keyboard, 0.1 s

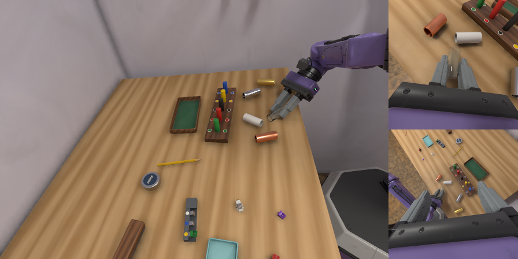R 146 96 747, -39 73 -56, -81 2 59, 94. L 188 491 571, -70 59 -41, -51 0 86, 24. Camera 512, -11 67 73, 99 17 0

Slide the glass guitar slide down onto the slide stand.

L> a1 r13 i1 x8
